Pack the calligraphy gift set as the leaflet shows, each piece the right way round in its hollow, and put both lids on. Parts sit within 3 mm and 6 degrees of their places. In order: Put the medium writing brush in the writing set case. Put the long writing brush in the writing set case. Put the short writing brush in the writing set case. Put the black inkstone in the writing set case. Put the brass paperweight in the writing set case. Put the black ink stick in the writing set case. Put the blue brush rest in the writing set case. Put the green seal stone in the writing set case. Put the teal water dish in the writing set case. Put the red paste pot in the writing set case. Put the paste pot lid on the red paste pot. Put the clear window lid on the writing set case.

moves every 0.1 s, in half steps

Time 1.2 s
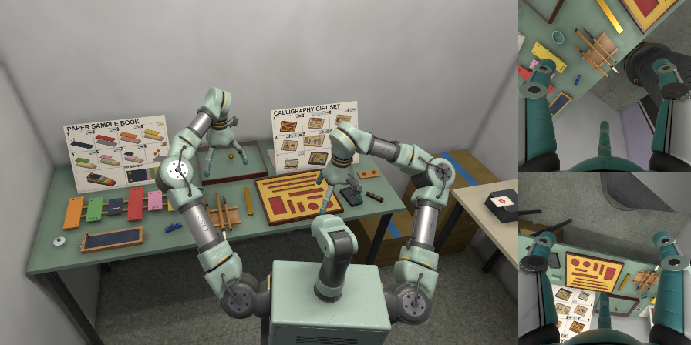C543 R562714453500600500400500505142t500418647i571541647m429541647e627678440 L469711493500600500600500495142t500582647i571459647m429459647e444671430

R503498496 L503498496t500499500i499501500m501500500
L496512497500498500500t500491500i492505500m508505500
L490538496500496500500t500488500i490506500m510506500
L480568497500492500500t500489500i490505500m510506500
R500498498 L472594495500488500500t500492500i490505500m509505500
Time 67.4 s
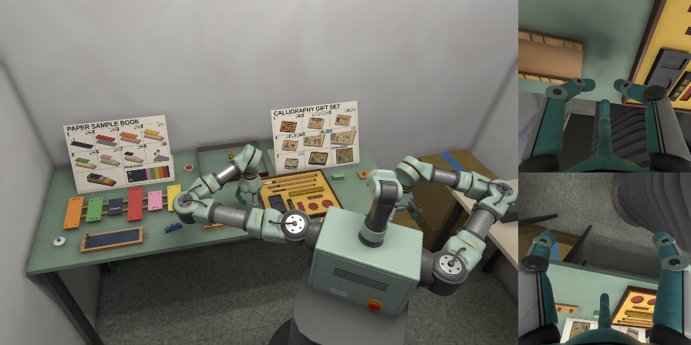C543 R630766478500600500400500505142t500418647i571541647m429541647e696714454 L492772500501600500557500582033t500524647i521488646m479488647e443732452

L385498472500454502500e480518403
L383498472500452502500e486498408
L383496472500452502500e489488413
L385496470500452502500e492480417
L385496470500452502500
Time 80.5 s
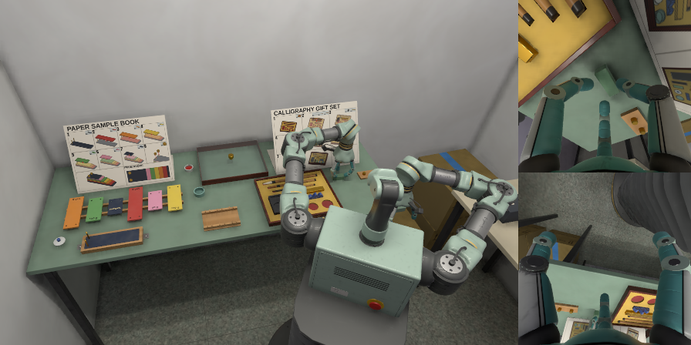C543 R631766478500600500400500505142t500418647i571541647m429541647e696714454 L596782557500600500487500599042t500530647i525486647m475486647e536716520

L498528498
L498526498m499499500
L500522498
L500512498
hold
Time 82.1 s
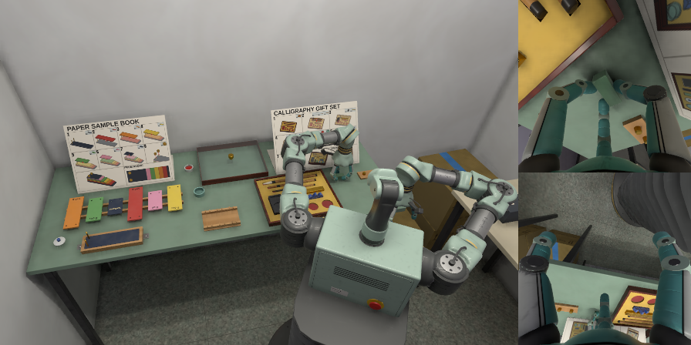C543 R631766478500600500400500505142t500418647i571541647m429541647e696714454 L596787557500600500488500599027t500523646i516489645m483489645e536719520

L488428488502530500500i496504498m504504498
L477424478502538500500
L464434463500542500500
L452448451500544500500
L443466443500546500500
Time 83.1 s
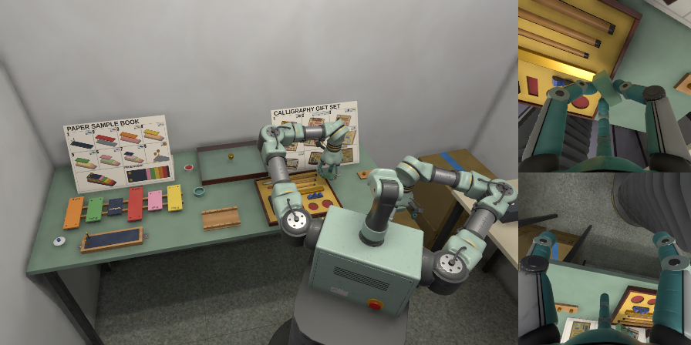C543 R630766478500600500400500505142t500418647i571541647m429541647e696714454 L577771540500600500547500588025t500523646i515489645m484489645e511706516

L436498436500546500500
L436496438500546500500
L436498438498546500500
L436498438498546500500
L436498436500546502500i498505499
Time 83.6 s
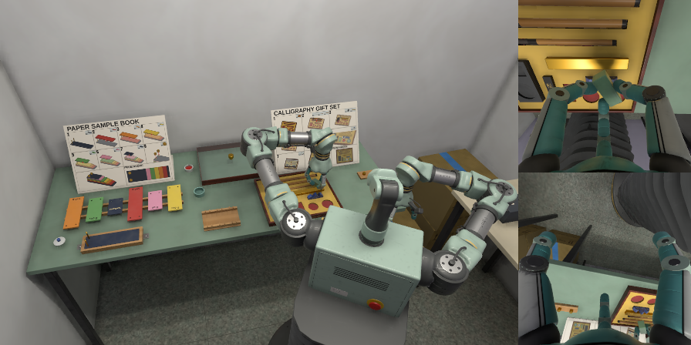C543 R630766478500600500400500505142t500418647i571541647m429541647e696714454 L564771527501600501574499568025t500523646i515489645m484489645e495706511

L436498436500548502500
L436498436500546502500
L436502438498546500500i496504498
L441510441498544500500
L448518448500542500500
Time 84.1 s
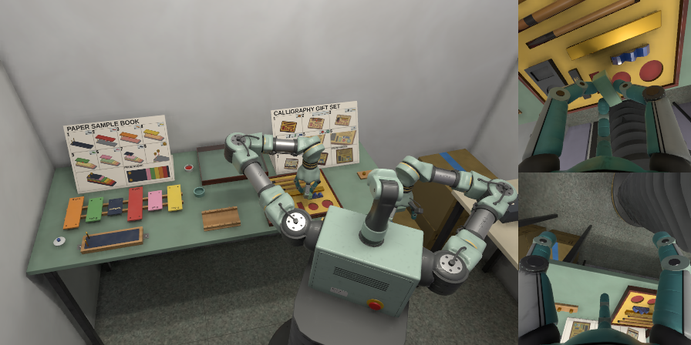C543 R630766478500600500400500505142t500418647i571541647m429541647e696714454 L551772514500600500592499539025t500523646i515489645m484489644e481707503

L466528464500532500500
L483532481500522500500
L495524493498512502500
hold
hold
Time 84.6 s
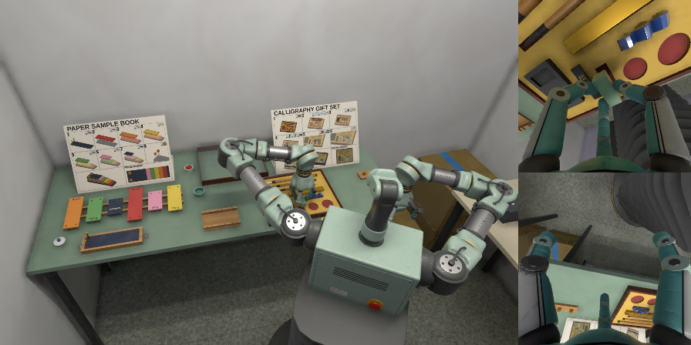C543 R630766479500600500400500505142t500418647i571541647m429541647e696714454 L546778510500600500597500524025t500523646i515489645m484489644e477710501

L501498496
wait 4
L502496498
hold
hold
L503506496505500497500
L503514496505500495500i498505498
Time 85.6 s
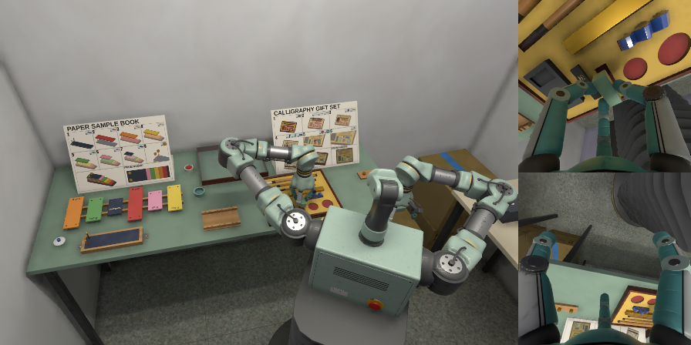C543 R630766478500600500400500505142t500418647i571541647m429541647e696714454 L546778510500600500597500524025t500523646i515489645m484489644e477710501

L503522496
L502524498e500506502
L500524498e507508505
L500522498502500500500e505506505
L500516498
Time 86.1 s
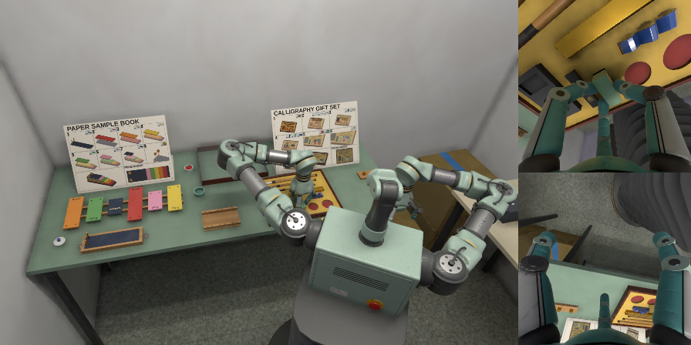C543 R630766479500600500400500505142t500418647i571541647m429541647e696714454 L547783510502600502597498524025t500523646i515489645m484489644e477712501

L500512498
L500506498
hold
hold
hold
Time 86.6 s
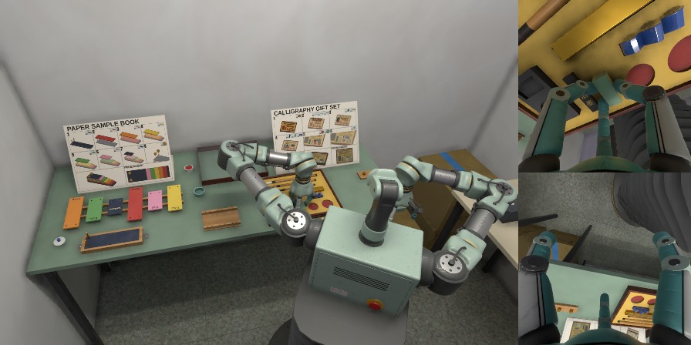C543 R630766478500600500400500505142t500418647i571541647m429541647e696714454 L546785510502600502597497524025t500523646i515489645m484489644e477713501

Lt500495498i498503499m502503499
Lt500498500i499501500m501501500
Lt500501500i501500500m499500500
Lt500502500i502499500m498499500
Lt500503500i503499500m497499500
hold
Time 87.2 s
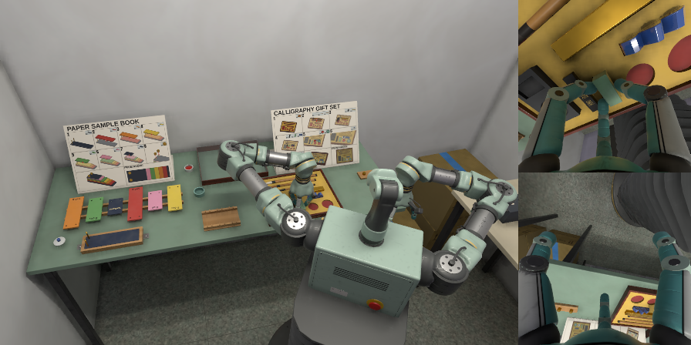C543 R630766478500600500400500505142t500418647i571541647m429541647e696714454 L546785510502600502597497524029t500525647i516488645m483488645e477713501

hold
hold
L500492498
L500468498500498500500
L492442501502496500500
L460428507502490498500i502499500m499500500
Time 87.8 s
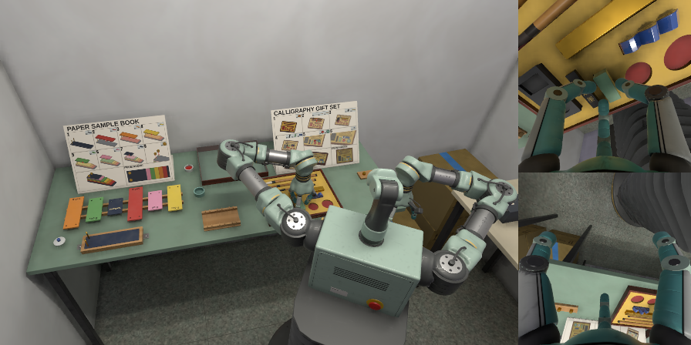C543 R630766479500600500400500505142t500418647i571541647m429541647e696714454 L546781510502600503597497525032t500527647i518487645m481487645e476711500

L423432513500486500500i504499501m497500501
L391450522498484500500m496499501
L372472526498484502500i503500501
L363488529497482504500i502500501m498499501
L361496529497482504500
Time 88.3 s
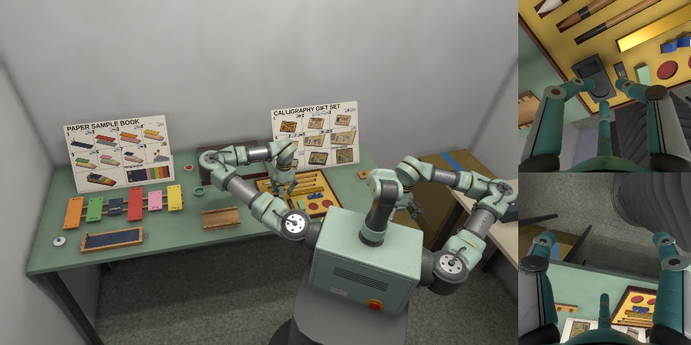C543 R630766478500600500400500505142t500418647i571541647m429541647e696714454 L524772514502600502594497535037t500527647i522487646m478487646e459714484

L361496529497482504500i501500500m499500501
L361498529497482504500
L359498528497482504500
L359498528500482502500
L359498528500482502500
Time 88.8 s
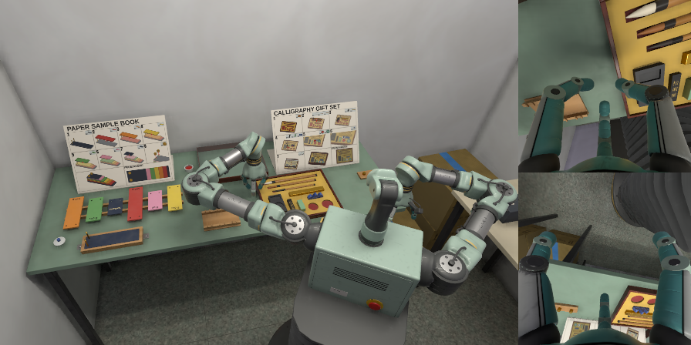C543 R630766478500600500400500505142t500418647i571541647m429541647e696714454 L495772521501600500588499547038t500527647i523487646m477486647e448724468

L359496530502482502500
L359496530501482504500e491524470
L359496530501482504500
L359498530500482502500
L359498530500482502500
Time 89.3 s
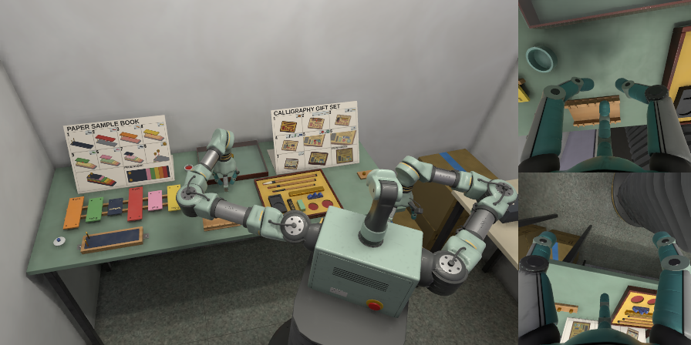C543 R630766478500600500400500505142t500418647i571541647m429541647e696714454 L468772526501600500582499557038t500527647i523487646m477486647e445729461

L361500529502482502500
L370506526501484504500
L393520522501486504500
L420532517501488504500
L454540510502492502500
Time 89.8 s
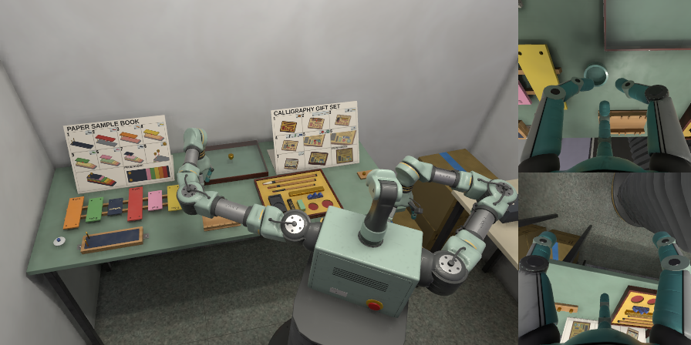C543 R630766478500600500400500505142t500418647i571541647m429541647e696714454 L440776532501600500574499567038t500527647i523487646m477486647e446727462

L479540504502494502500
L494528499
hold
hold
hold
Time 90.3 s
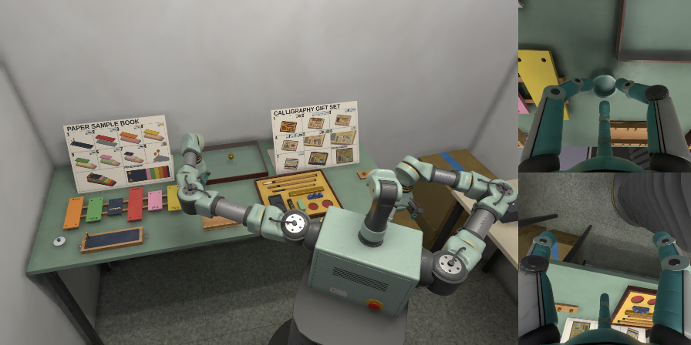C543 R630766478500600500400500505142t500418647i571541647m429541647e696714454 L437782533500600500572500569038t500527647i523487646m477486647e446728462

hold
L503504494t500508500i507496500m493496500
L503512492t500514500i512493500m488493500
L503520492
L503522494
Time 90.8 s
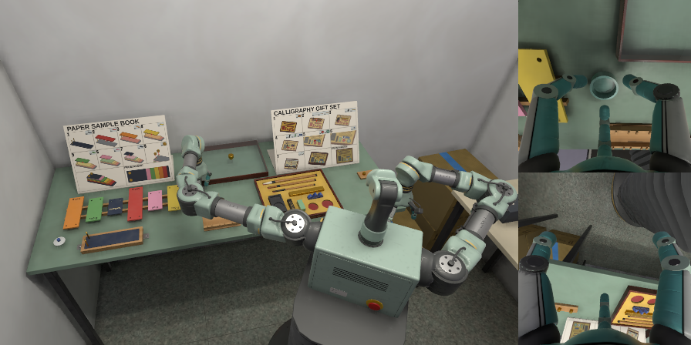C543 R630766478500600500400500505142t500418647i571541647m429541647e696714454 L437784532500600501572500569063t500540647i533481646m466480647e446728462

L501522496
L501518496
L501510496
L500502498500500500500
hold
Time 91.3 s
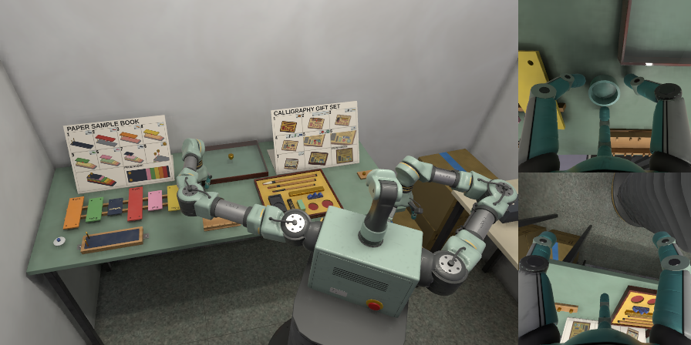C543 R630766478500600500400500505142t500418647i571541647m429541647e696714454 L437788532500600500572500569066t500541647i535480646m465480647e446728461

hold
hold
L503496496t500495500i497502500m504502500
Lt500487500i490506500m511506500
Li490506500m511506500
Lt500497499i497502499m503502499
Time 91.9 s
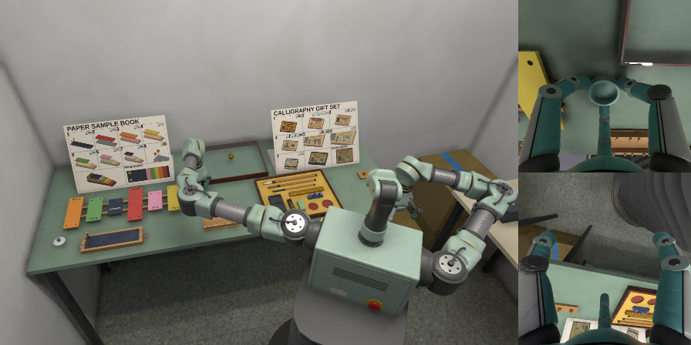C543 R630766478500600500400500505142t500418647i571541647m429541647e696714454 L437788532500600500572500569046t500530647i527484647m473484647e446728461

Lt500494498i493504498m507505498
Lt500493498i493504498m508505497
L500492498
L502468498500498500500i493504498
L507440497t500495498
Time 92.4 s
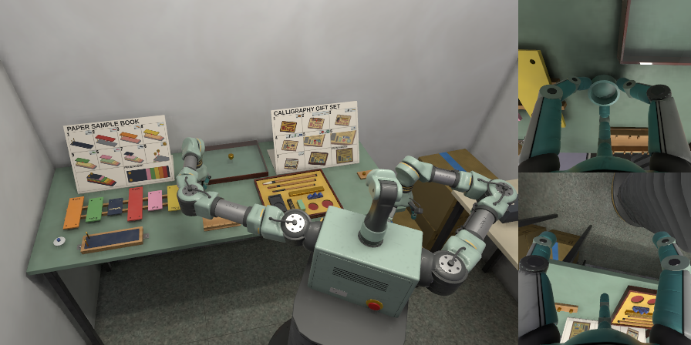C543 R630766479500600500400500505142t500418647i571541647m429541647e696714454 L437786532500600500572500570044t500529647i526485646m474485646e446728462

L529418495502496500500
L559412490500494500500
L592428486500492500500
L615452481500490500500
L629476480500490500500
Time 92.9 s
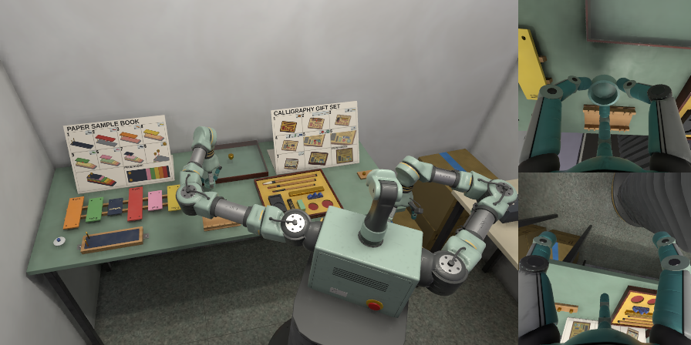C543 R630766478500600500400500505142t500418647i571541647m429541647e696714454 L453772530500600501568499573044t500529646i526485646m474485646e445727461

L636488479498490500500
L638494477498492500500
L638496477498492500500
L638496477498490498500
L640496478500490498500
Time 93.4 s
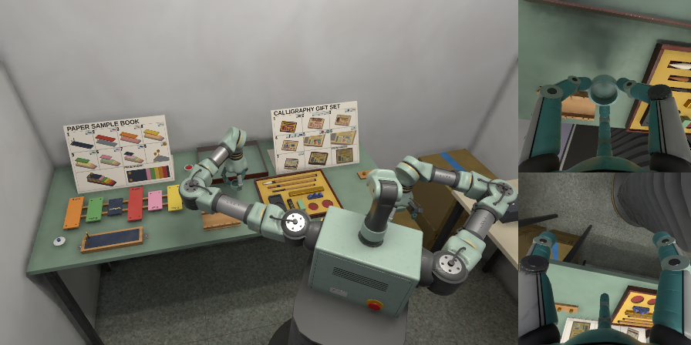C543 R630766478500600500400500505142t500418647i571541647m429541647e696714454 L482771527499600500563500578044t500529646i526485646m474485646e447725465

L638496477500490498500
Re498500500 L638496477500490498500e536466563
L638496479500490498500
L638496479500490500500
L638496477500490500500
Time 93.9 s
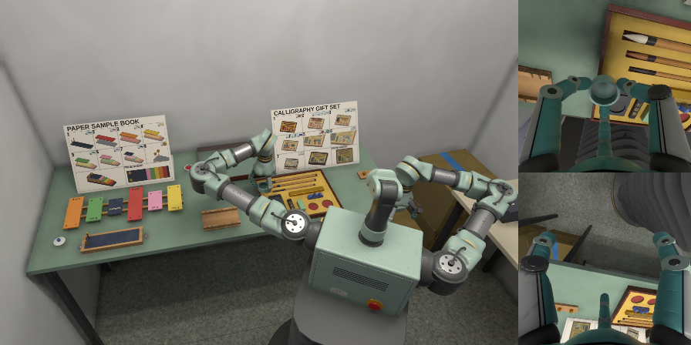C543 R630766478500600500400500505142t500418647i571541647m429541647e696714454 L511771523499600501558500582044t500529646i526485646m474485646e454718478

L638498477498490500500
L638498477500490498500
L638498477500492498500
L640496478500492498500e597472584
L640496478500492498500
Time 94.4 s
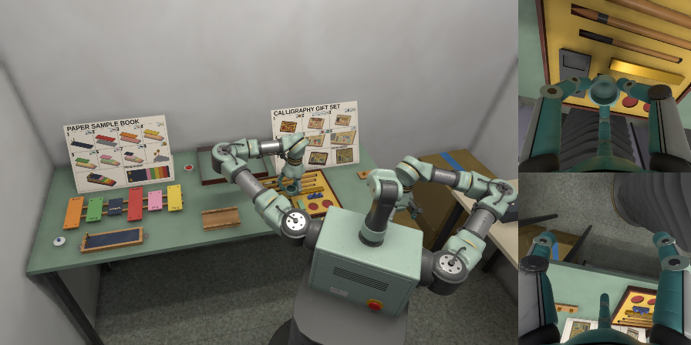C543 R630766479500600500400500505142t500418647i571541647m429541647e696714454 L540771519499600500552500585044t500529646i526485646m474485646e471712497

L640496480500490498500m507503498
L638496479500490498500
L632500478500490498500
L623502479500492500500
L607510482500492500500
